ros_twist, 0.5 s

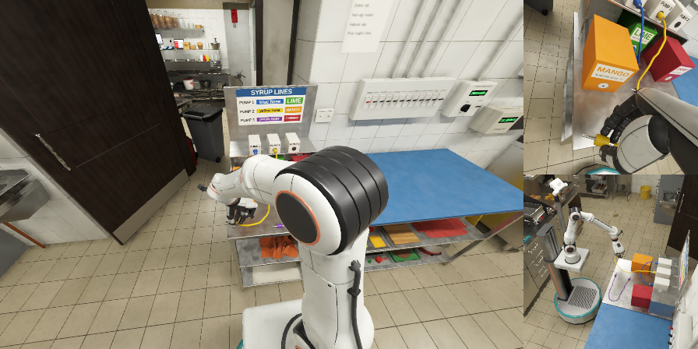R 509 196 117, -20 17 -97, 76 -59 -26, 12, tips 21 50 176, 34 84 178, 8 83 177, -14 61 79, -31 59 72. Base. Camera 25 146 795, 76 -10 -64, -14 -99 0

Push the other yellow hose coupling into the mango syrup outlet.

twist: {linear: {x: 0.024, y: -0.002, z: -0.029}, angular: {x: -0.15, y: 0.21, z: -0.68}}
gripper: {position: 0.000}
thumb: {thumb_x: 0.000, thumb_y: 0.000, thumb_z: 0.000}
index: {index_x: 0.000, index_y: 0.000, index_z: 0.000}
middle: {middle_x: 0.000, middle_y: 0.000, middle_z: 0.000}
ring: {ring_x: 0.000, ring_y: 0.000, ring_z: 0.000}
little: {little_x: 0.000, little_y: 0.000, little_z: 0.000}
cmd_vel: {linear: {x: 0.000, y: 0.000}, angular: {z: 0.000}}
